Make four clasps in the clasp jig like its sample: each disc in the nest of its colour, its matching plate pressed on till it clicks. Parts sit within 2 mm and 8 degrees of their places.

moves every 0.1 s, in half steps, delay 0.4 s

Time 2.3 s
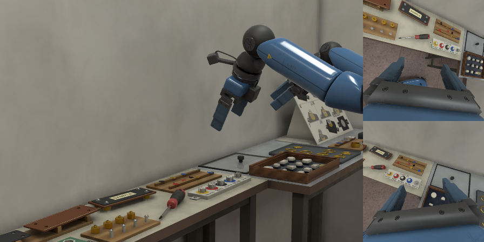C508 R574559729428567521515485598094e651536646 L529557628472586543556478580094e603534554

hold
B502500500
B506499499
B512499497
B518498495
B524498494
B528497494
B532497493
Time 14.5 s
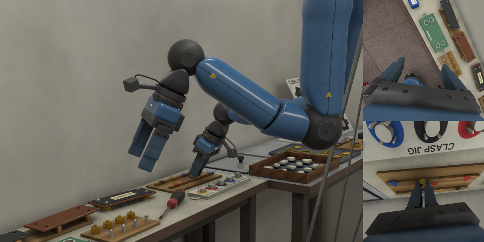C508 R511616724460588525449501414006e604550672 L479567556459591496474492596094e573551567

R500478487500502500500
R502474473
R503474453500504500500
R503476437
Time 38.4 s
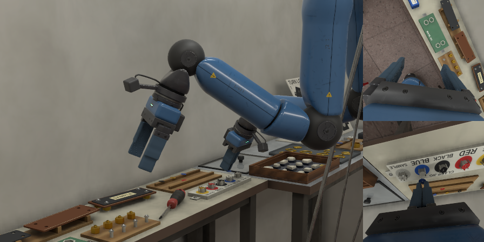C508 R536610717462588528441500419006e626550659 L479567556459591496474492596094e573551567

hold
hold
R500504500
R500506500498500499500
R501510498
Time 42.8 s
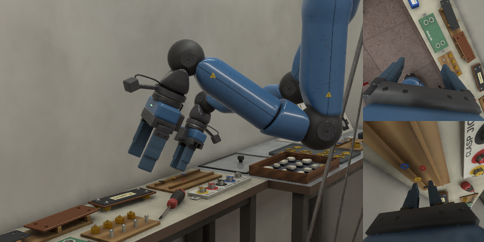C508 R496611717461586469562500421026e582541690 L479567557459591496474492596094e573551567

R496504502
hold
hold
hold
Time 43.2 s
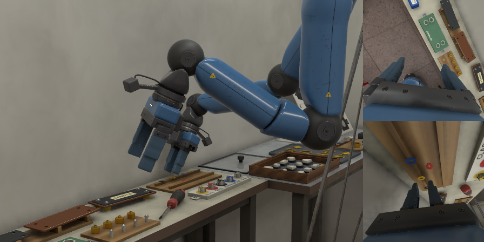C508 R492613718463586466568500427026e576537694 L479567557459591496474492596094e573551567

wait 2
R500504500
R500508500
R500510500
R501512498
R501510498500502500500
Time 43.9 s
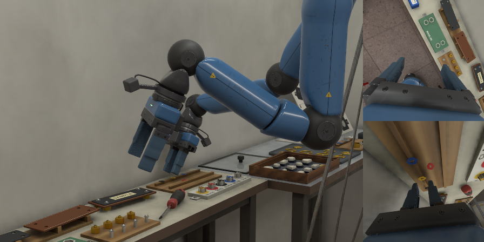C508 R492613718463586466568500427026e575536694 L479567556459591496474492596094e573551567

R500508500
hold
hold
R499500502
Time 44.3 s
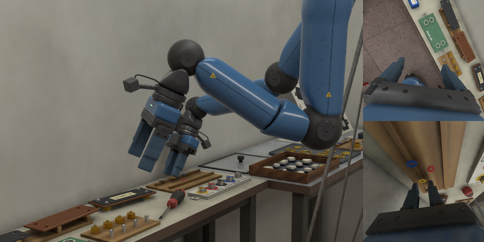C508 R492616718463586466568500427026e575536695 L479567557459591496474492596094e573551567

R500500500500500500492
hold
hold
hold
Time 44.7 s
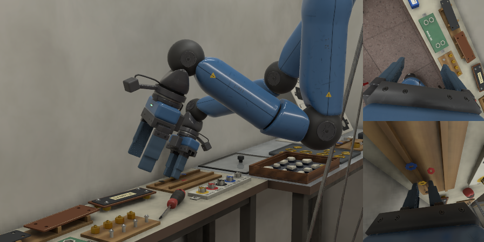C508 R492617718463586466568500426026e574536695 L479567556459591496474492596094e573551567

R500496500
R500488500
R501484498500502500500
R504486495500510500500
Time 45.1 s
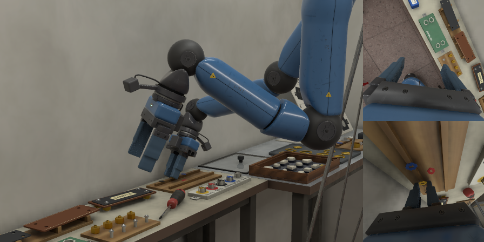C508 R492617718463586466568500426020e574536695 L479567557459591496474492596094e573551567

R506484490500518500500
R510480482500524500500
R512482476500530500500
R515484473500534500500
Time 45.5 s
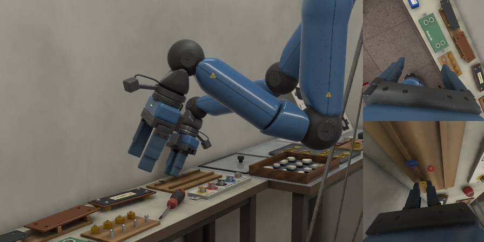C508 R492614718462586467567500425020e577538693 L479567557459591496474492596094e573551567

R517486470500534500500
R517488470500534500500
R519492471500536500500
R520494470500536500500
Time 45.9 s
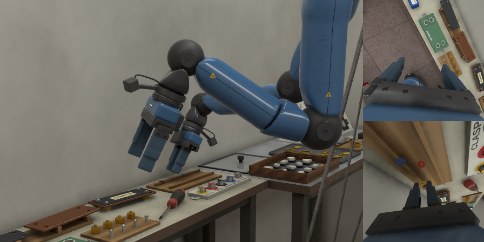C508 R494610714457587475550500413020e587544684 L479567557459591496474492596094e573551567

R520494470499534502500
R518496469499534502500
R518498469500536500500
R520500470500536500500
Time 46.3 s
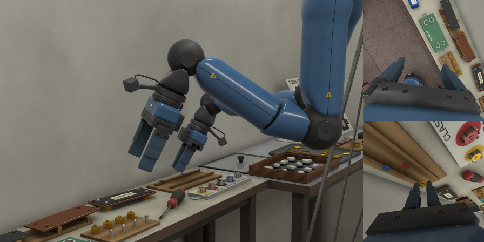C508 R498608707452587488525500403020e598549675 L479567556459591496474492596094e573551567

R520500470500534500500
R520502470500534500500
R520502470500536500500
R521504468498536499500
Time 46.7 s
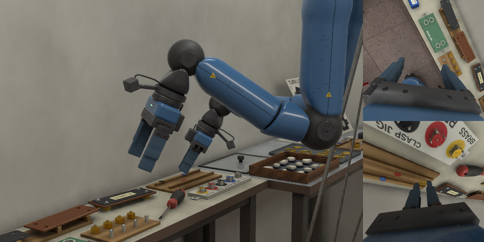C508 R503607700450586501498500400020e607550669 L479567556459591496474492596094e573551567

R521506468499534502500
R522508471499534502500
R520508473500534500500
R516506477500530500500
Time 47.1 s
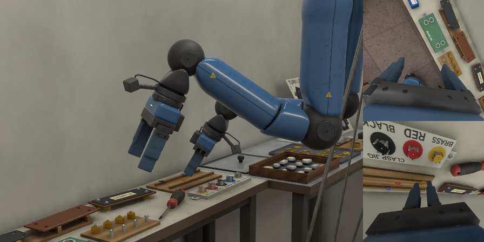C508 R507608693452587515472501404020e613551666 L479567556459591496474492596094e573551567

R514508480500522500500
R511510483498512499500
R507508488
R505506494500502500500
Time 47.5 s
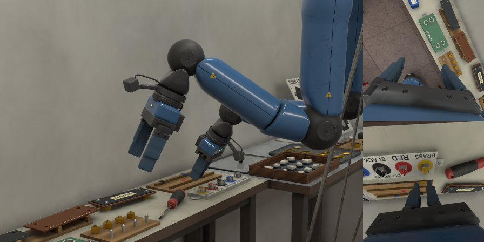C508 R512609687457586527446500416020e616551666 L479567556459591496474492596094e573551567

hold
hold
R500500500
hold
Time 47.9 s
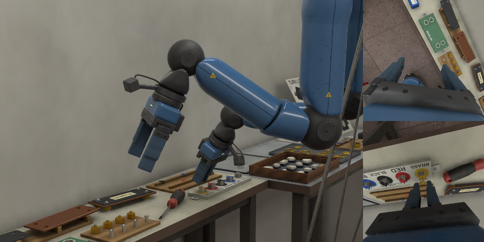C508 R514611684459587529442500419020e617551666 L479567556459591496474492596094e573551567

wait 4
R500502500
R499506502
R497508500500500503500
R497508500
R500508500
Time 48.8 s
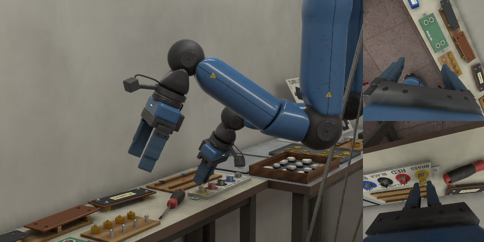C508 R514612684459586530441500419020e617551666 L479567556459591496474492596094e573551567

R500506500
hold
R500500500500500500506
R500500500
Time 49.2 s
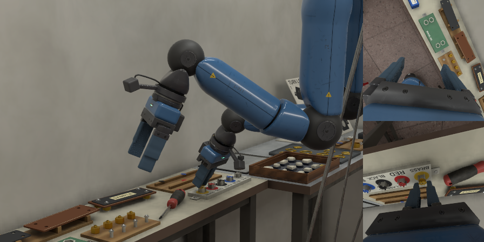C508 R513614684458586530441500419020e617551666 L479567556459591496474492596094e573551567

hold
hold
hold
hold
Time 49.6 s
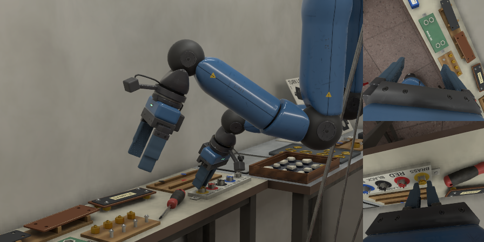C508 R513614684458586530441500419026e617551666 L479567556459591496474492596094e573551567

R500496500
R500490500
R500490500
R499492502
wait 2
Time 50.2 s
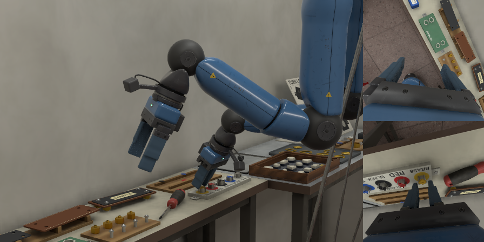C508 R513613684458586530441500419026e617551666 L479567556459591496474492596094e573551567

R502500501500500500484
hold
hold
hold
hold
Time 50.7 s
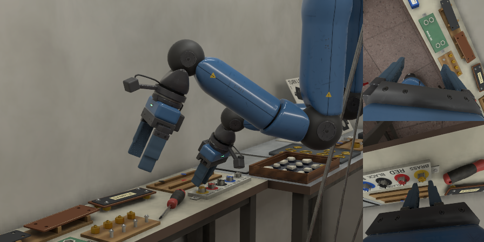C508 R513612684458586530441500419026e617551666 L479567556459591496474492596094e573551567

hold
hold
R500502500
R500504500
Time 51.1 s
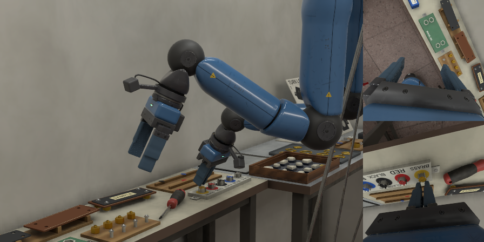C508 R513612684458586530441500419009e617551666 L479567556459591496474492596094e573551567

R500506500
R500506500
R500508500
R501512498
R500514500
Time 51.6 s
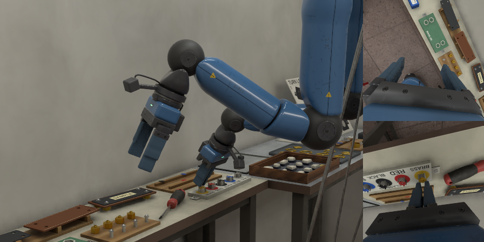C508 R513613684458586530441500419009e617551666 L479567556459591496474492596094e573551567

R500518500
R500522500
R500524500
hold
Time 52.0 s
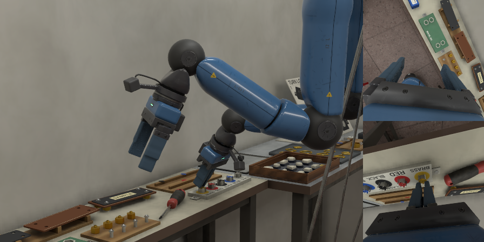C508 R513614684458585530441500419009e617551666 L479567556458591496474492596094e573551567

hold
R500506500
R500490500
R496482502500494497500
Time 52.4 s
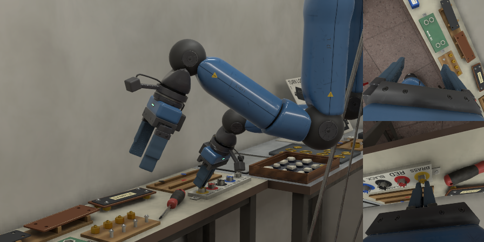C508 R513614684457585531441500419009e617551666 L479567556458591496474492596094e573551567

R492482504501484498500
R488486508503476500500
R484488510503472500517
R478490513503468500500
R476492516503464500500
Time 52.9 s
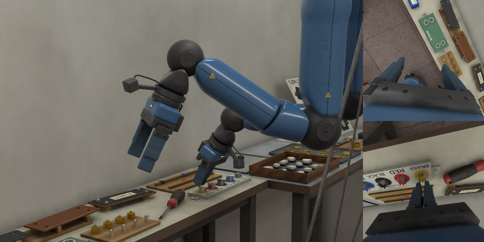C508 R512611685458586529444501417009e617551666 L478567557459591496474492596094e573551567

R476492516504462498500
R477494515504462498500
R477496515504464498500
R477496515503464500500
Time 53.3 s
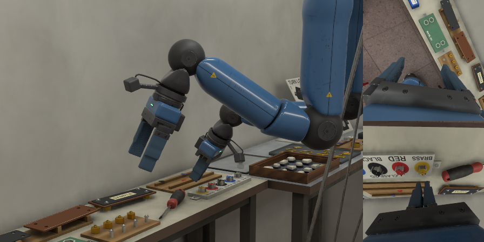C508 R508609688452586519468503405009e615551666 L479567556459591496474492596094e573551567

R479496516503462500500
R479496516504462501500
R477498515504464501500
R477500515504464501500
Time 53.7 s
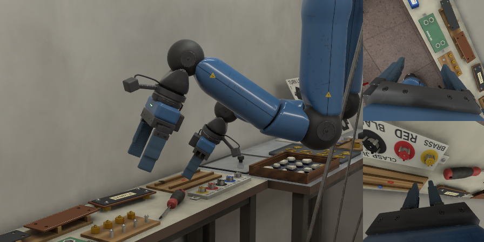C508 R503608691449586509492506400026e610551667 L479567556459591496474492596094e573551567

R479500516504462501500
R480500517504462501500
R480500515504464501500
R480502515504464501500
